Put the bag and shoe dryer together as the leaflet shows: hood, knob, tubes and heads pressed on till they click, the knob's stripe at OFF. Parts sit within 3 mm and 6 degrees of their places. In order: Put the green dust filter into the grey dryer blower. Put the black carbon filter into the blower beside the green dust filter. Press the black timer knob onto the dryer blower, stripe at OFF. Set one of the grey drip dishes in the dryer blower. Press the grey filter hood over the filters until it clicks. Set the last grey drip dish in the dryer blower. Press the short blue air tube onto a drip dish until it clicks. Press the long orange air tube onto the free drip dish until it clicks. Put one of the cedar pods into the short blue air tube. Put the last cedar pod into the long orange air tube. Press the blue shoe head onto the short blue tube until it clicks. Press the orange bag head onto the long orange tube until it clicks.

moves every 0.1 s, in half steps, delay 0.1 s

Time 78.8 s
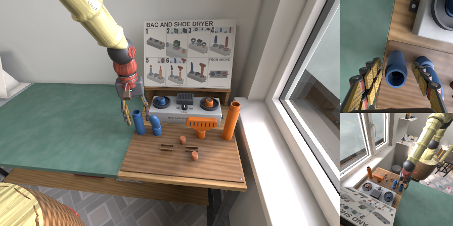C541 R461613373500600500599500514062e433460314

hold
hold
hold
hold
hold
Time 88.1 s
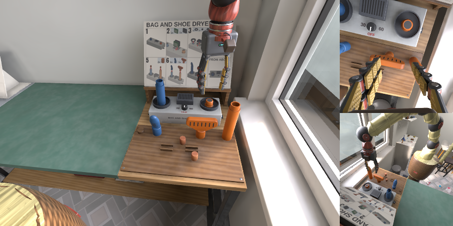C541 R537578373500600500599500514063e465466307

R575500451
R554498466
R531498478
hold
R500496498
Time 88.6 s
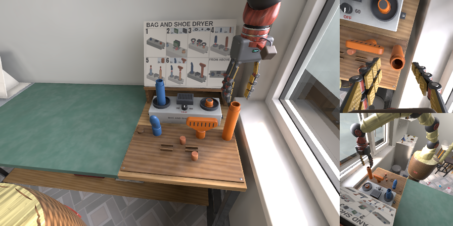C541 R554579362500600500599500514063e474471303

hold
hold
hold
R496496497
R496498497
R496506497
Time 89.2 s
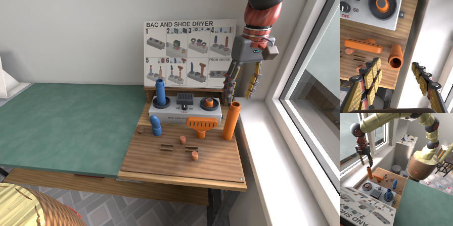C541 R555579362500600500599500514063e474472303

R497520495
R497540495
R497554495
R496562497
R496558497
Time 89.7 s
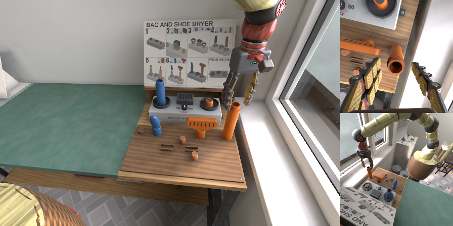C541 R555588361500600500599500514063e476475304

R496544499
R498528500500500498465
R496512499
R496504497
hold
